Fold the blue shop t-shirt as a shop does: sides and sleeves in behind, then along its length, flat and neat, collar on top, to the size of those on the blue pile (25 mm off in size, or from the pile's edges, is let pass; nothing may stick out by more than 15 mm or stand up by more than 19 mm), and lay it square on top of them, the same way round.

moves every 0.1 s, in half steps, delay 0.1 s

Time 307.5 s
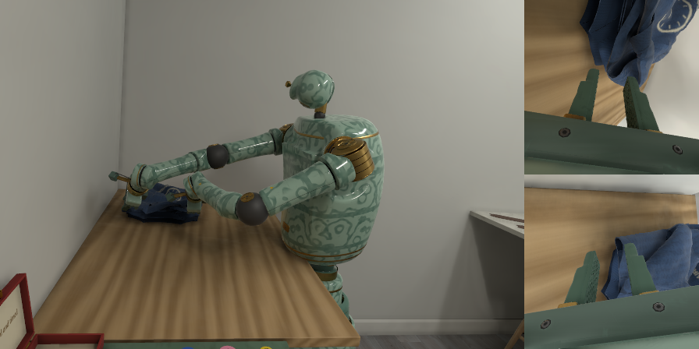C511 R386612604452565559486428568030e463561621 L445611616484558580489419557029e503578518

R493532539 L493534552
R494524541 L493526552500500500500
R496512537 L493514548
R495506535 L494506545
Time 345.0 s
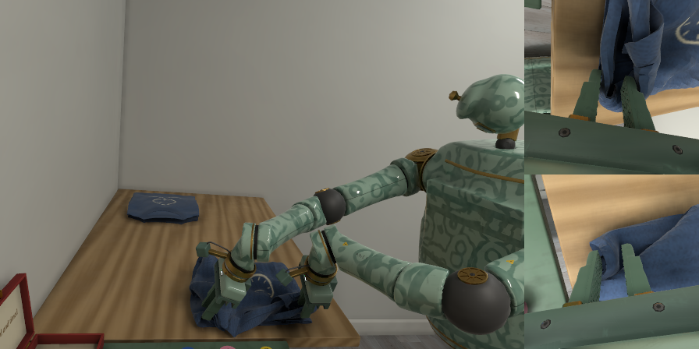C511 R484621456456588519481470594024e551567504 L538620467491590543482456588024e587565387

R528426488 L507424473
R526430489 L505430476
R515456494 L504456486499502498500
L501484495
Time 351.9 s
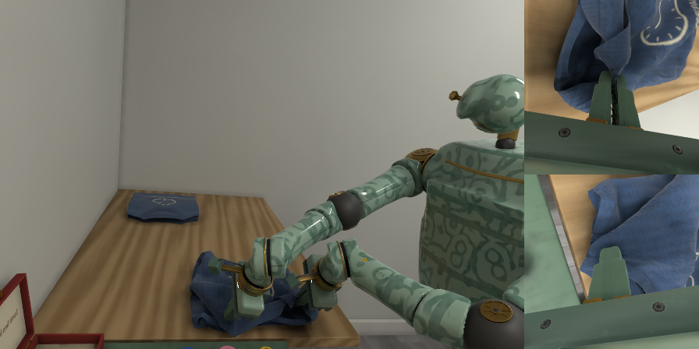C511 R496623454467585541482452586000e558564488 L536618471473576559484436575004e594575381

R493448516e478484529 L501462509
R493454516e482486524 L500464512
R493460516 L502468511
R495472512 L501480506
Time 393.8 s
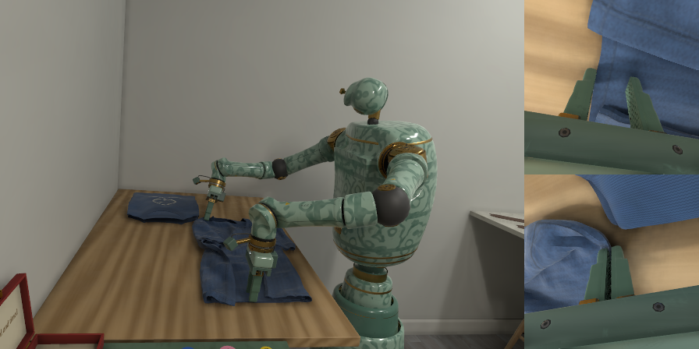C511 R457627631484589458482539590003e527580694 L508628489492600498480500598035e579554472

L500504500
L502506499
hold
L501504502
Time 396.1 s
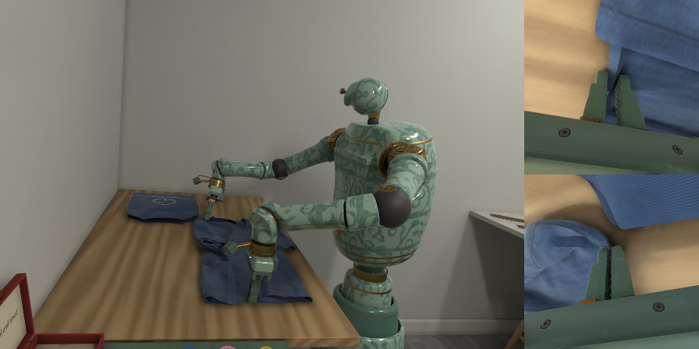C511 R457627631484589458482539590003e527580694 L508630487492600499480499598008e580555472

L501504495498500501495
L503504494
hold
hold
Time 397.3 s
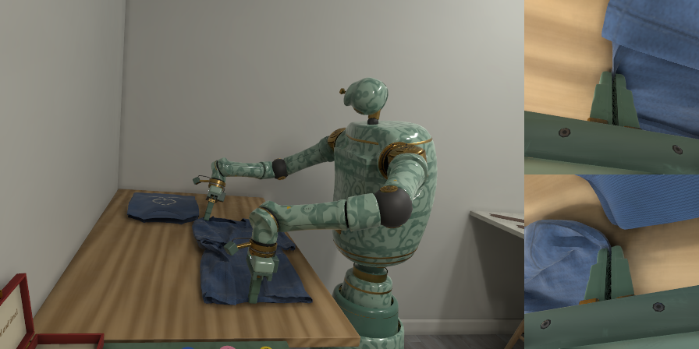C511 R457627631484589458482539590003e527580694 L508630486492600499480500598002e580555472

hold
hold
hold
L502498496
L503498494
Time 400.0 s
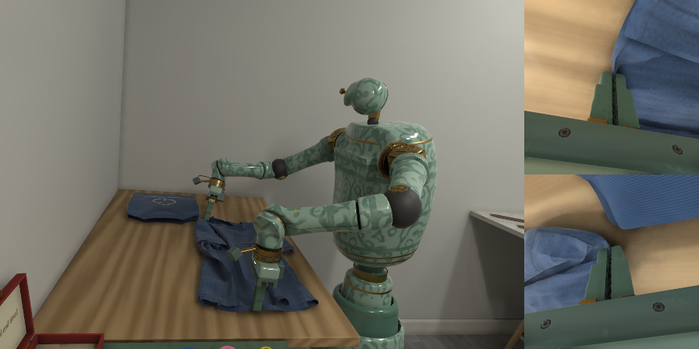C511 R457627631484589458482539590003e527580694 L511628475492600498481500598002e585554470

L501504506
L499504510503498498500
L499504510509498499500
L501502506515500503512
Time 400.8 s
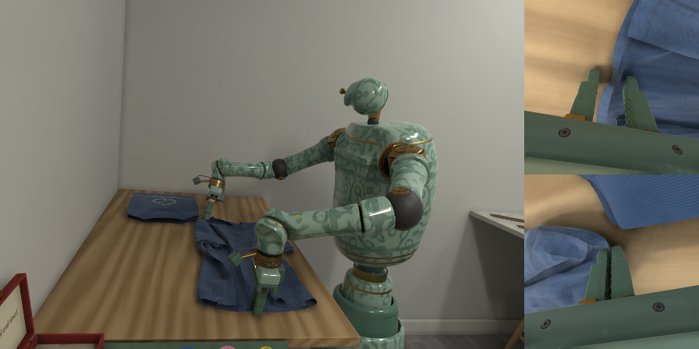C511 R457627631484589458482539590003e527580694 L511630476491599508480490598028e586555470

L505494485500500500500
L505482488
L502464492
L503446498
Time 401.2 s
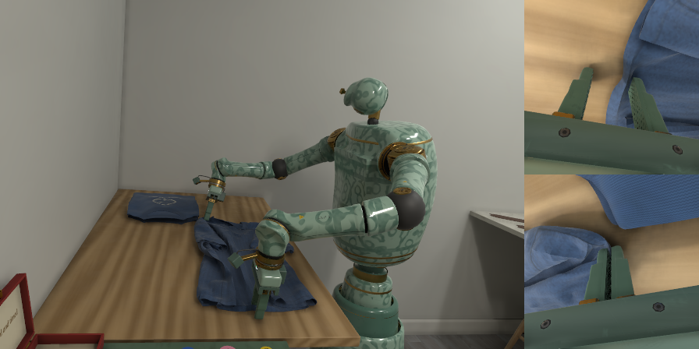C511 R457627631484589458482539590003e527580694 L512628473490599510481488597042e587554469

L507434505
L512432509
L517438513
L516452512
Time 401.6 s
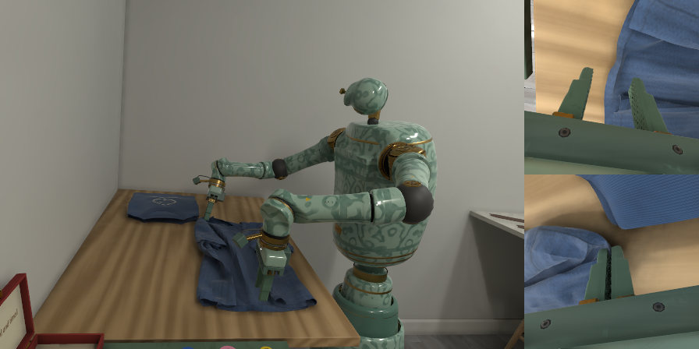C511 R457627631484589458482539590003e527580694 L513615473490599510481488597042e590549467

L509476508
L504494502
hold
hold
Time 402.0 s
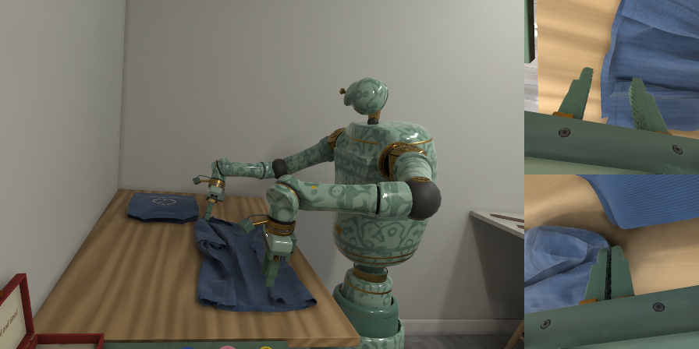C511 R457627631484589458482539590003e527580694 L515609475490599510480488597042e593547467

R501500502490500499500
R501500502480500498500
R503500501472500495500
R503500501469502495500
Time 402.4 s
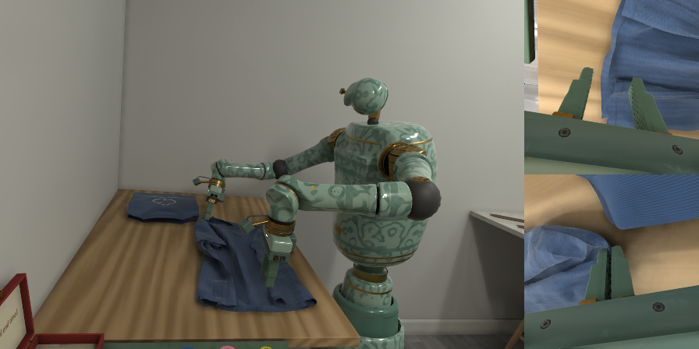C511 R457627631485586452482545587003e528580694 L515609475490599510481488597042e593547467

R501500502472502495500
R501498502476500495511
R500496500486500496500
R502496499495500499509
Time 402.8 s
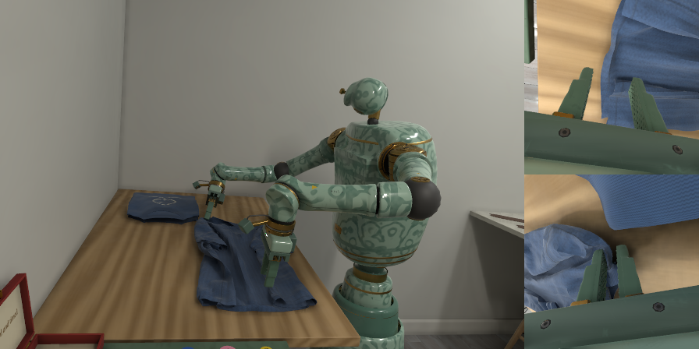C511 R457627631488575435485564575014e531583695 L515609475490599510481488597042e593547467

R502492503
R502492511
R503484521
R503476533500500500504
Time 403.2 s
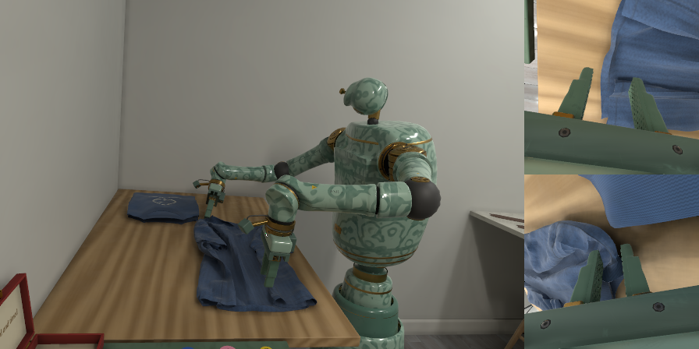C511 R458625632488574434485565575022e531583696 L515609475490599510481488597042e593547467

R505464544
R506456545501500502508
R509460532505500501500
R513468514512500500500
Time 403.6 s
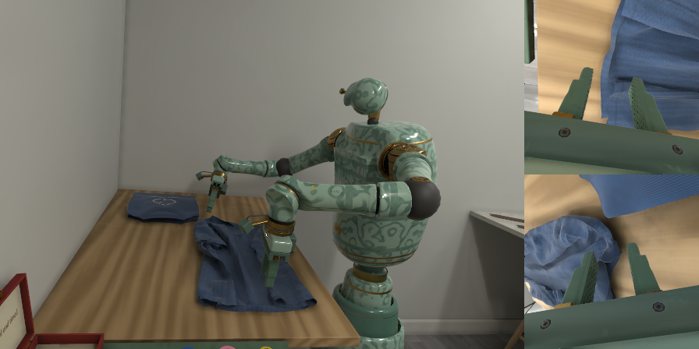C511 R459618642487574434485564575034e533579703 L515609475490599510481488597042e593547467

R516472507516498500500
R517470509519498501500
R522468506522500501500
R526468501523500503500
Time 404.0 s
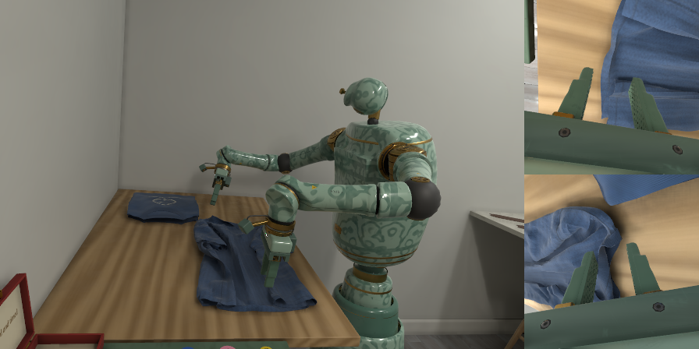C511 R462612643487582444484554583034e533575707 L515609475490599510481488597042e593547467

R532470495524498502500
R536476491526498501500
R541484483526500501500
R547488477527500503500
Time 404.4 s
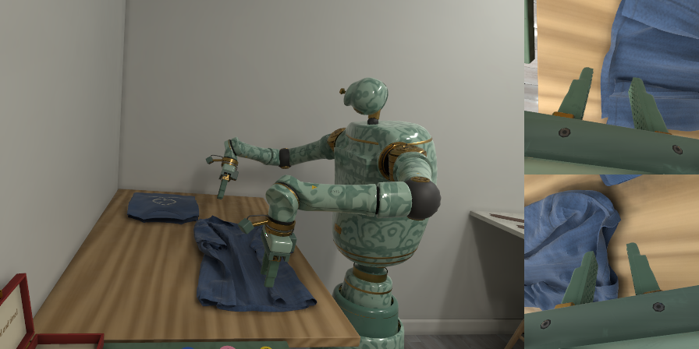C511 R469606642485591460483537591034e533569709 L515609475490599510481488597042e593547467

R548494472529498502500
R550498466529498502500
R551504464529500502500
R549510465529500502500
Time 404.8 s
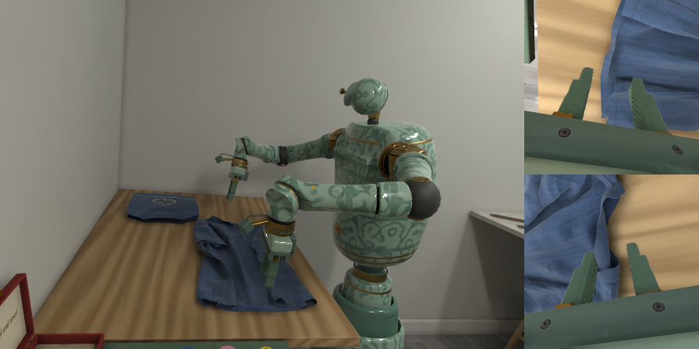C511 R480605635483597480482517597034e529567707 L515609475490599510481488597042e593547467

R544514465529498502500
R542514464527498503500
R540516465526500501500
R537518469526500501500
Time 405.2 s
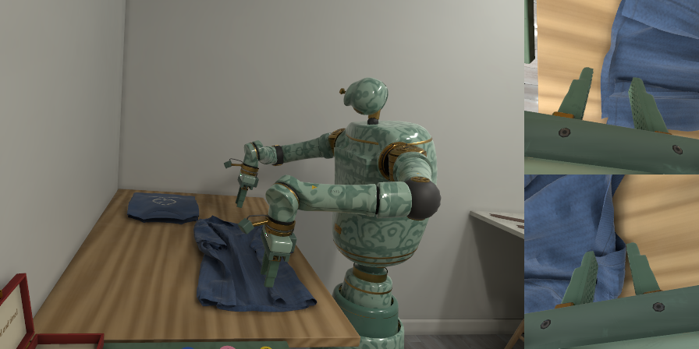C511 R489608628481598501481496598034e522565698 L515609475490599510481488597042e593547467

R532520472526500501500
R529518474523500500500
R525516476522500501500
R522516478520500502500
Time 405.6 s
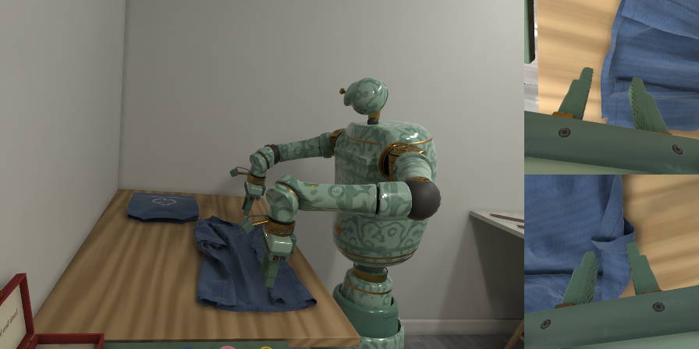C511 R496613622480596519482477596034e515563685 L515609475490599510481488597042e593547467

R519514482517500502500
R517510485513498502500
R511506491507498500500
hold
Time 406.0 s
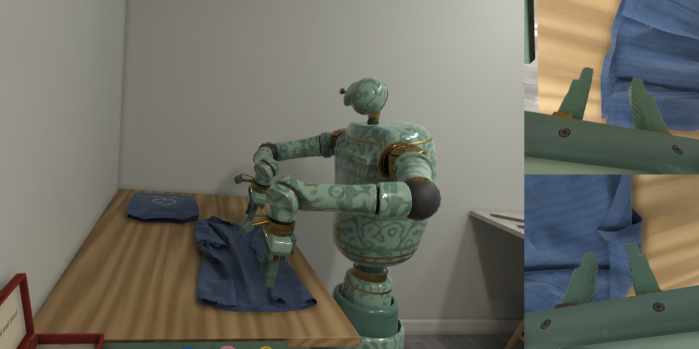C511 R500616618478593530481466592034e512561675 L515609475490599510481488597042e593547467

hold
hold
R502510503496502498500
R502520508494502497500
R504528511492502493500
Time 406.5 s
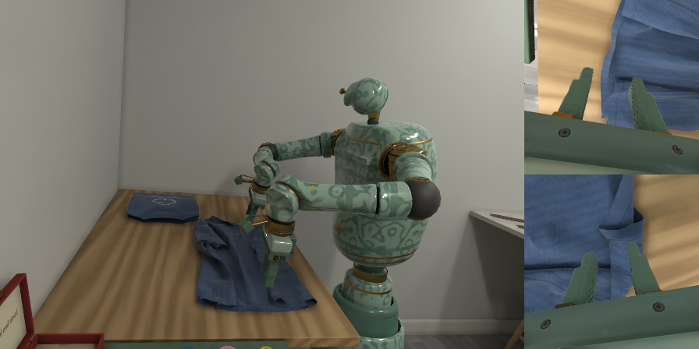C511 R500616618479593529482467592034e512562675 L515609475490599510481488597042e593547467

R505532513491502492500
R503534512489502493500
R502534511489502493500
R502530508490500494500
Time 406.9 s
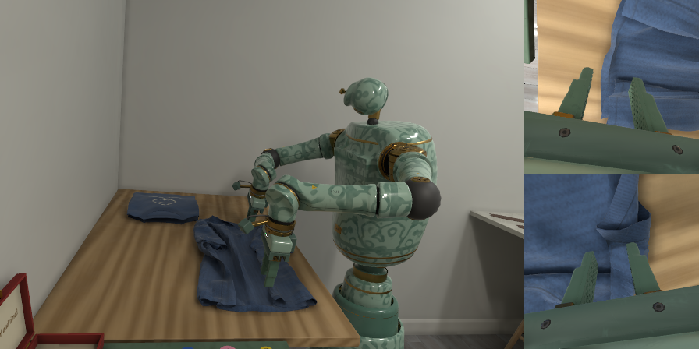C511 R500623621485596523481474595034e516568680 L515609475490599510481488597042e593547467

R501524506493500495494
R500514504
R499506503497500499490
R501502502e505510501
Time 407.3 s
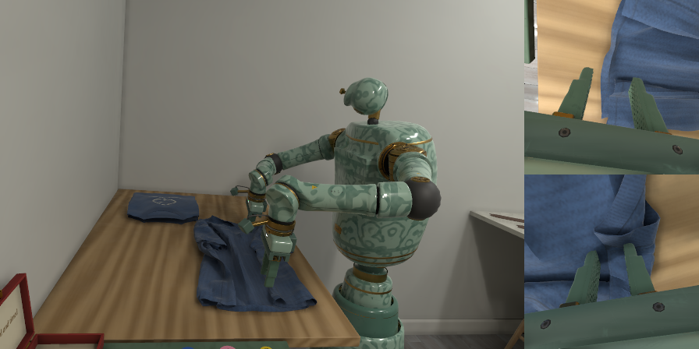C511 R500629622489598518481480596028e519573684 L515609475490599510481488597042e593547467

R501502502500500500493
R502502503
R500502504500500500494
hold
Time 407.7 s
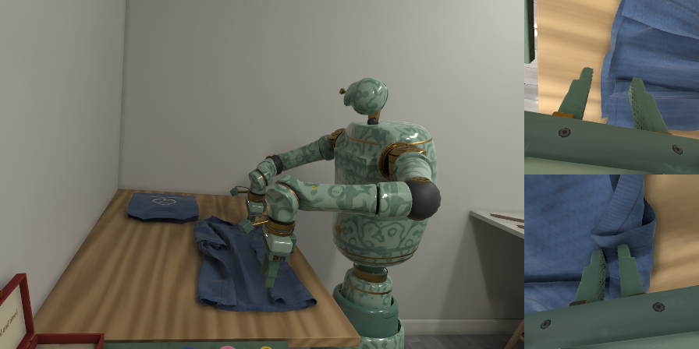C511 R500629622489598517481481596016e520574684 L515609475490599510481488597042e593547467

hold
R499502503501500502497
hold
R501500502
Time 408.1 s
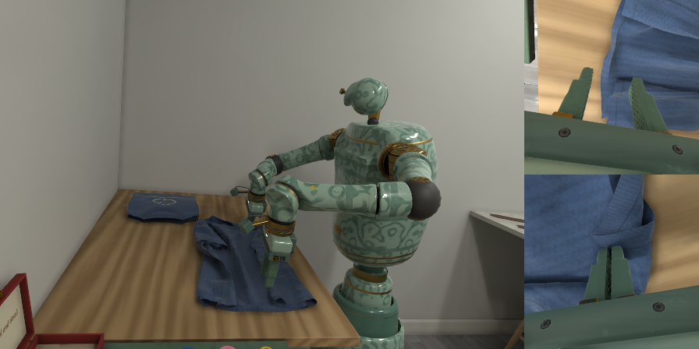C511 R500629623488598517481481596003e520574685 L515609475490599510481488597042e593547467

hold
R500500500500500500495
hold
hold
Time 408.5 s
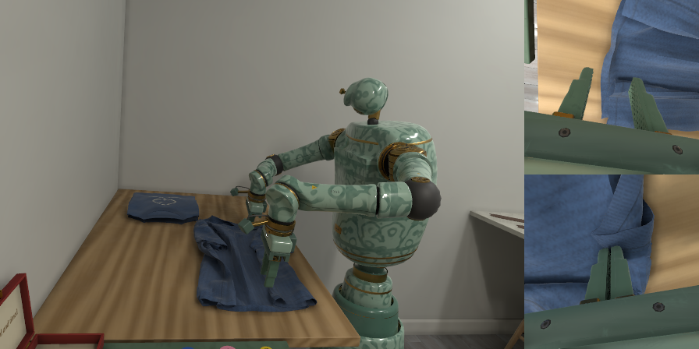C511 R500629623488598517481481596002e520574685 L515609475490599510481488597042e593547467

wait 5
R500494504497500499500
R501480509493500500500
R499470514488500500500
R499466522486500499500
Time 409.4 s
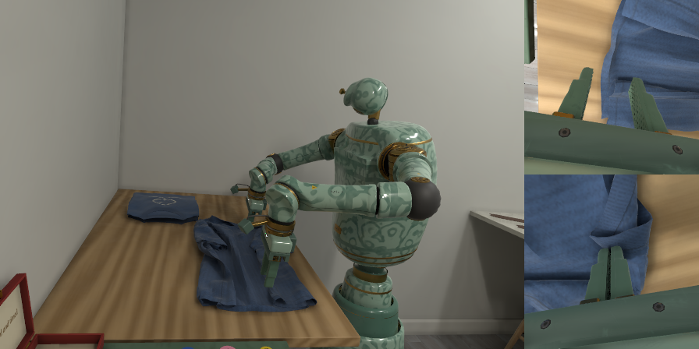C511 R500626624488598514481484597002e520573687 L515609475490599510481488597042e593547467

R500468528485500497500
R501474530487500498500
R500482521491500501500
R501492509496500500500
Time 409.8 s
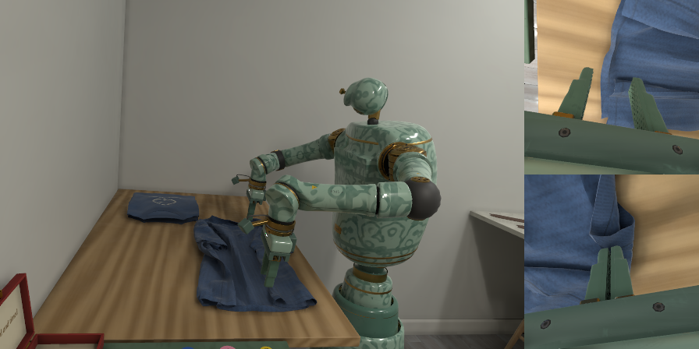C511 R500620629489599504481494598002e524570697 L515609475490599510481488597042e593547467

R499498503
hold
hold
hold
R504498507494500497500
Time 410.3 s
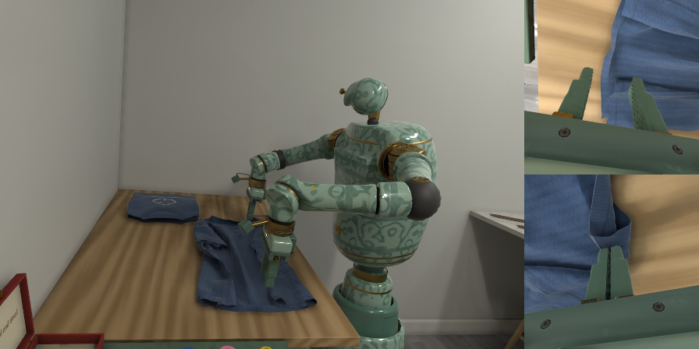C511 R500620630489599503481495598002e525570699 L515609475490599510481488597042e593547467

R505498516486500496500
R506500522482500497500
R507500524477500497500
R506500526475500496500
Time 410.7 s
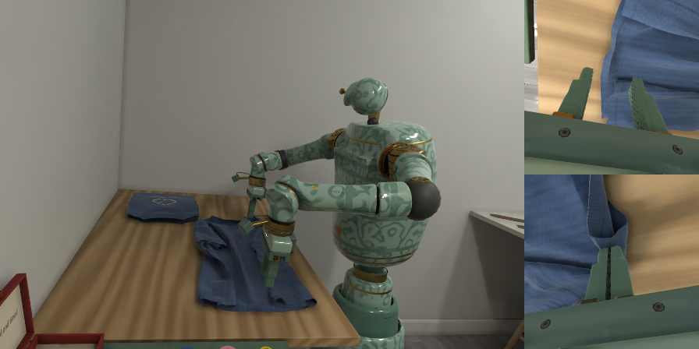C511 R500620633491599495481504598002e529570704 L515609475490599510481488597042e593547467

R508504530474500494500
R510508529474500494500
R509512527472500495500
R508516525472500495500
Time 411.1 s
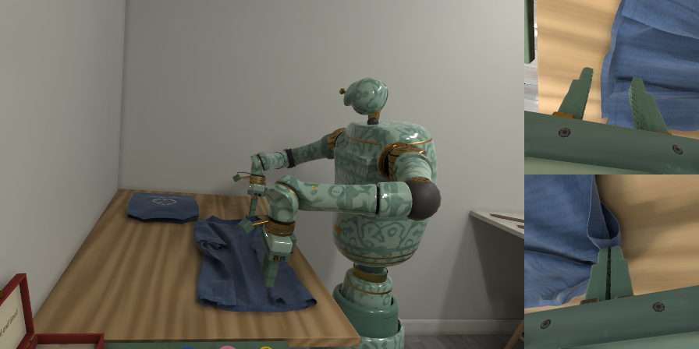C511 R502621639495597476481523596001e539569716 L515609475490599511481488597042e593547467

R509518523474500494500
R510518517475500493500
R508518514476500495500
R508518509480500498500
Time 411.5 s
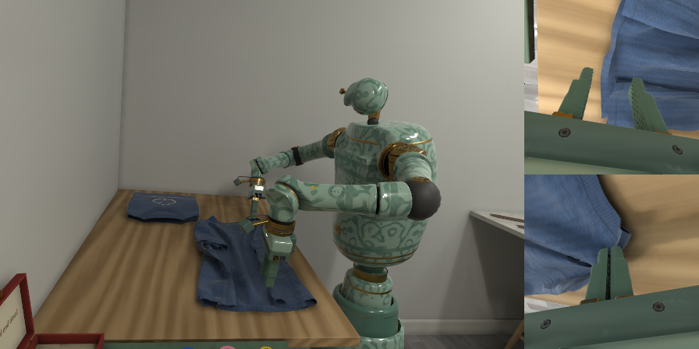C511 R503625643499590457482542589001e548567724 L515609475490599510481488597042e593547467

R507516508485500497512
R503506505490500499500
R502500503496500500521
R503494501500500500500
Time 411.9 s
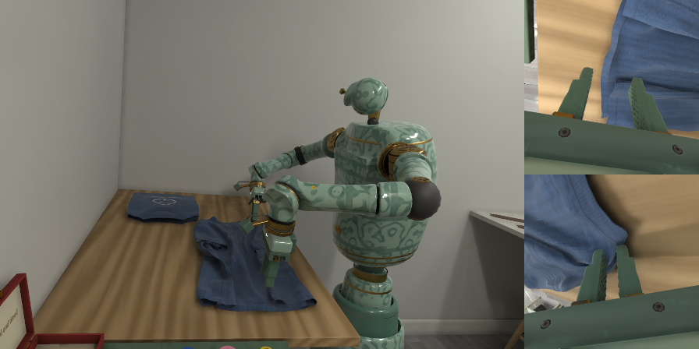C511 R504628645501585447483552584013e552566726 L515609475490599510481488597042e593547467

R503490505
R499480519
R498470532500500500503
R499456538
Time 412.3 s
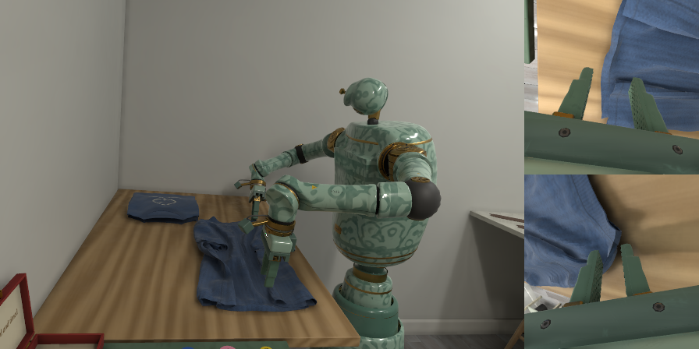C511 R504625647501585447483552584022e553563728 L515609475490599510481488597042e593547467

R498444540
R499430542
R500426539
R501452525
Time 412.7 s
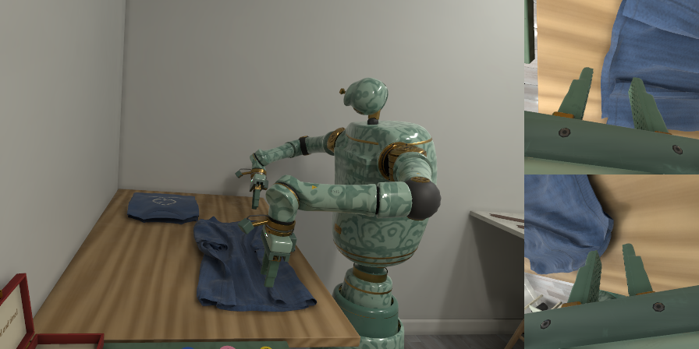C511 R504614656500585447483552584025e557553732 L515609475490599510481488597042e593547467

R502484508500500500503
hold
hold
hold
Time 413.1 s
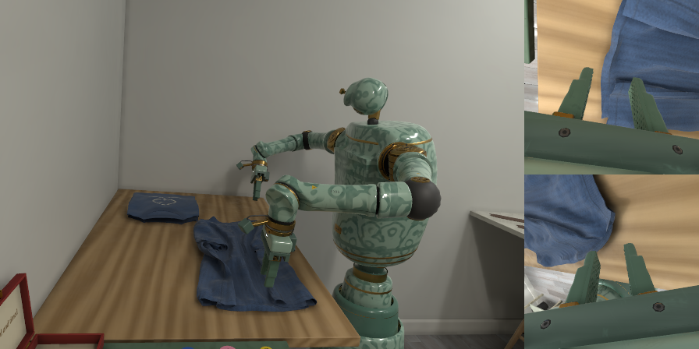C511 R504608659500585447483552584028e559548733 L515609475490599510481488597042e593547467

hold
hold
hold
R498500501
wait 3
R501500495501506497512 L499500503500504500490
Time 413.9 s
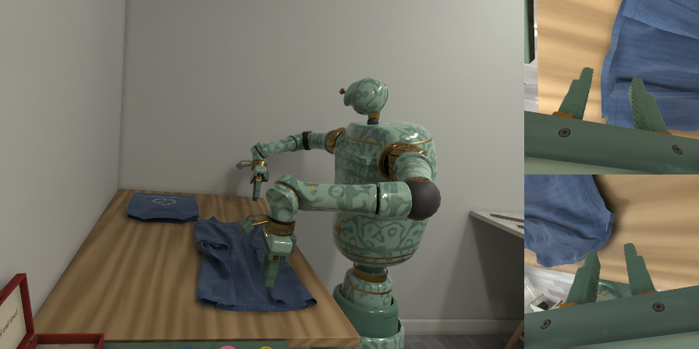C511 R504608659500585447483552584028e559548733 L515609475490599510481488597042e593547467

R502500492501512497500 L498500508500508500500
R503500489501514497500 L495500512500510500500
R503500489502516496500 L495498512499512498500
R502500487501518495500 L497498511499512498500
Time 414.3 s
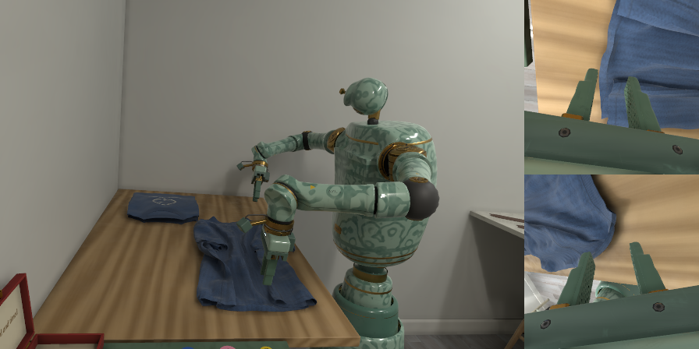C511 R504608657498585447490552585040e559548733 L515609476491599511485488598032e592548467

R503500485501520495500 L495500512502514499500
R504500484504520495500 L494500513502514499500
R504500484504520495500 L494500513500514500500
R503500485501522495500 L495500515500516500500
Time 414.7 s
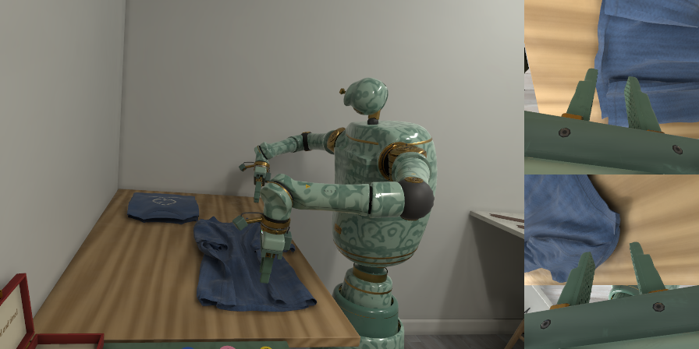C511 R505608654494586450504551586040e558549733 L513609479493599512495488599032e589548468

R503500482501524495500 L496500516499516498500
R503500482503524494500 L493500516499516498500
R503500482503526494500 L493500516502518499500
R502500480503526494500 L494500517502518499500e482496506
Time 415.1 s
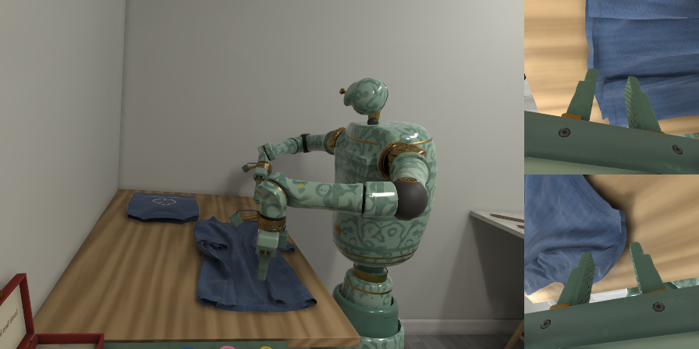C511 R505608650490587453522548585040e557552732 L512609482495599512507488599032e586549469

R504500479503526494500 L494500517499518498500
R504502479503528494500 L492500518499520498500
R506502478503528494500 L492500518502520499500
R503500477503530494500 L492500518502520499500
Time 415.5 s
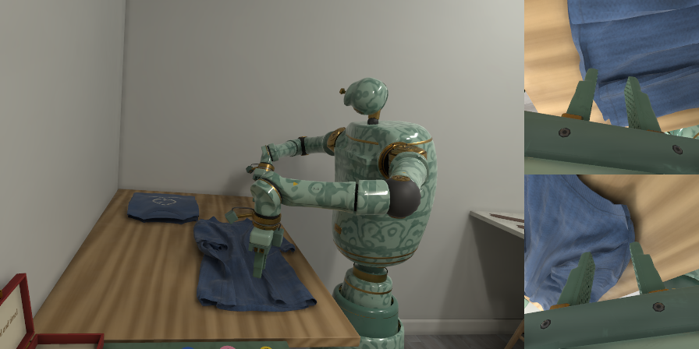C511 R506609646485589457541545580040e554555730 L510609486499599513521488597032e583548470

R504500479504530491500 L492500518500520500500
R506502478504530491500 L491500521499520498500
R505500476503530494500 L493500520501520497500
R505500476503530494500 L493500520502522499500
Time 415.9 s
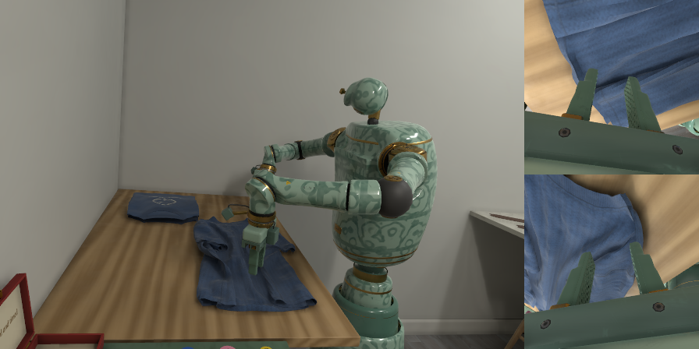C511 R507609641482591463560540570040e549561726 L508610490501599513535487593032e579549472

R505500476504530491500 L492500518502522499500
R505500476504532491500 L490500519499522498500
R503502477503532494500 L491500521499520498500
R505502476503530494500 L491500521502520499500
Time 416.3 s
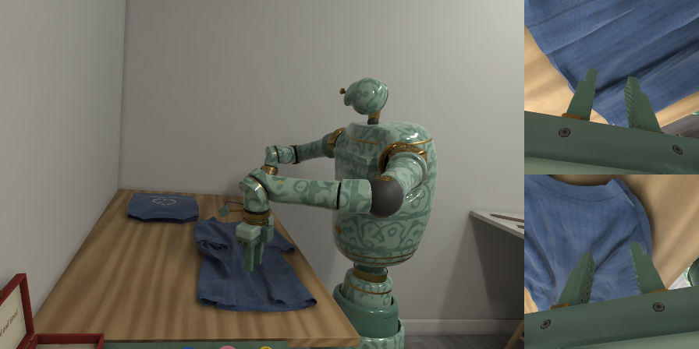C511 R507609636480593470576534555040e543566720 L506610494505599513550486586032e575550474

R505500476504530491500 L493500520502522499500
R505500476504532491500 L493502520499522498500
R503500477503532494500 L492502518499522498500
R506500478503530494500 L491500521502520499500
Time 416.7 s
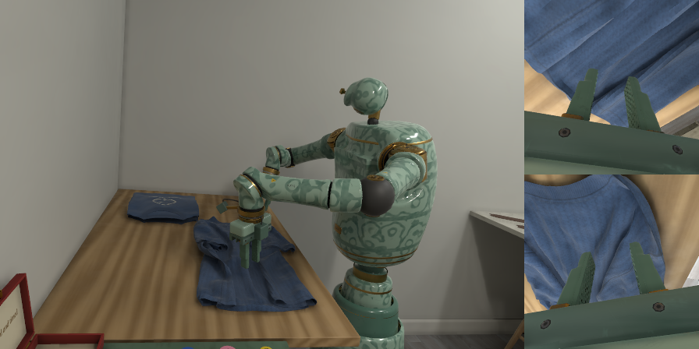C511 R508610631479595478589528536040e536569713 L505610499508599512562485577032e570551476

R506500478504530491500 L493498520502520499500
R503500477504530491500 L492500518499520498500
R503502477503530494500 L492500518499520498500
R506502478503530494500 L491500521502520499500
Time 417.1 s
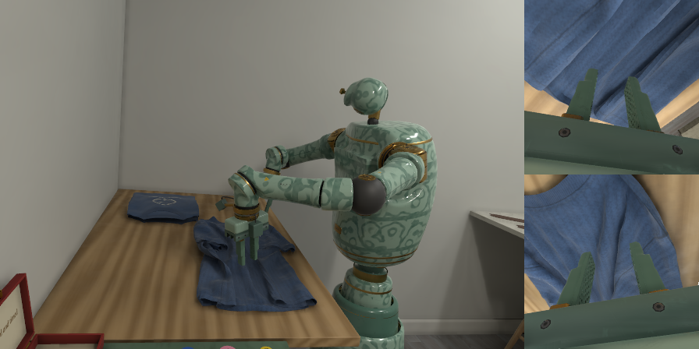C511 R509610626481597485596522516040e529570705 L503610503511599511573484566032e566551479

R504500479502530492500 L492500518502520499500
R504500479502528492500 L494500517500520500500
R504500479503526494500 L494500517500518500500
R504500479503526494500 L492500518500518500500
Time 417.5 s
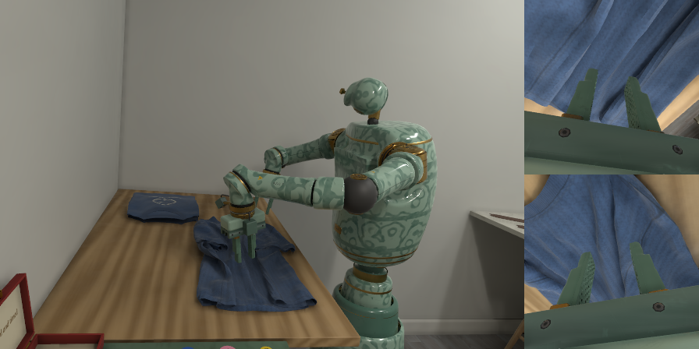C511 R510611621483598491599516495040e524569698 L501611507514599510582483554032e563552482

R503500482503526494500 L493500516499518498500
R503500482503524494500 L493500516499518498500
R503500482503524494500 L494500517502516499500
R504500484501522495500 L496500516502516499500
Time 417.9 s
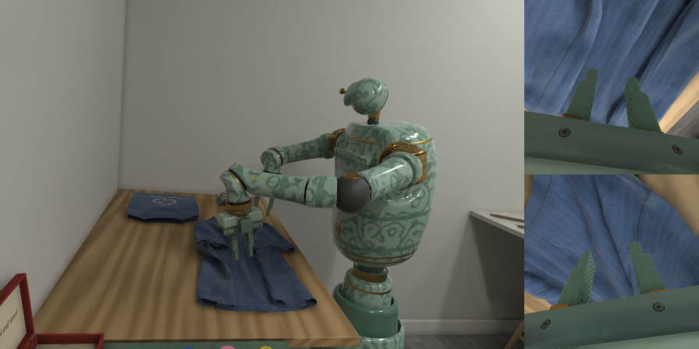C511 R510611617487599496596512476040e519567691 L499611510516598507589482542032e559553485

R504500484501522495500e489498477 L496500514500516500500
R504498484501520495500e490498476 L495498515500514500500
R503498485501520495500 L494498513499512498500
R504500486502518496500 L495498512499512498500
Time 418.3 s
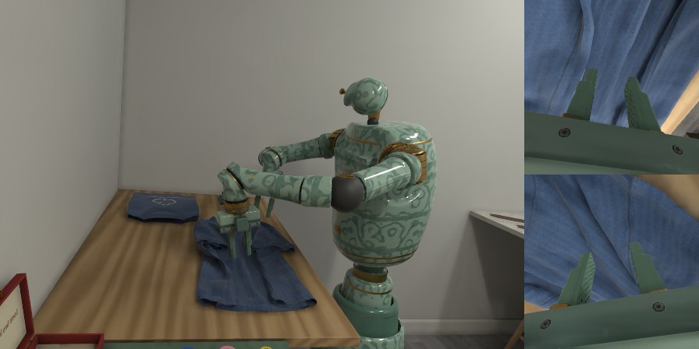C511 R511611614491600500592508461040e516565686 L498611514518598506593481532032e557553488

R503502489502516496500 L497500511500512500500
R502500487502516496500 L497500511502512499500
R503498489501514497500 L496500509502510499500
R503498494501508497500
